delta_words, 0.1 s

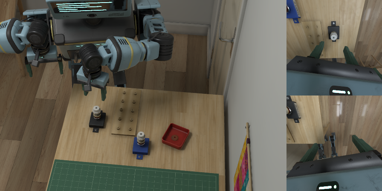R -377 1384 1315, 0 100 0, -99 0 -13, 110. L -177 1400 1211, 0 100 1, -94 0 35, 64. Base. Camera 1560, 1 76 65, 100 -1 0

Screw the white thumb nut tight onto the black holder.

L left 4 up 26 away 27 tipaway 0 open 16 B500500500
